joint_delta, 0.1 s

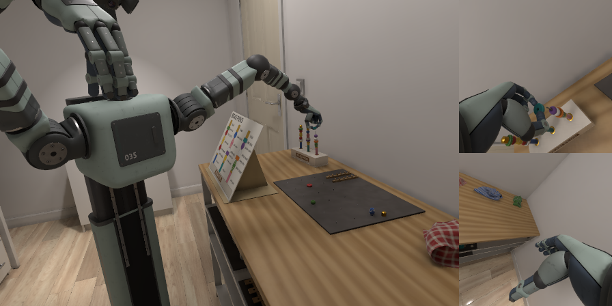R joints 158 27 53 78 75 -31 -44, 516 -221 467, 0 0 -100, 100 0 0, 81, tips 13 -10 103, 18 89 104, 3 90 105, -11 90 102. L joints 142 54 -90 66 -43 -8 23, 188 808 167, 6 -2 -100, -32 -95 0, 8, tips 15 -25 90, 15 -52 92, 5 -37 55, -9 -35 49. Torso joints 730. Base. Camera 886 -377 482, -70 65 -28, 70 71 -9

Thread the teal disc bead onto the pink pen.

L502504509487496477511492t500496498i501504498m500500500r500500500 B500500500
